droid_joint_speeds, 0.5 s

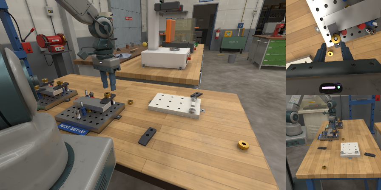R joints -48 35 -63 127 46 45 163, 446 -20 123, 1 0 -100, 49 87 1, 38. Torso joints 543. Base. Camera -71 -238 342, 89 13 -44, 13 -99 -3

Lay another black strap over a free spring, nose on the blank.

[0.72, 0.29, 0.06, -0.54, 0.06, 0.34, -0.29, 0.58, -0.002, 0.000, 0.000, 0.000]
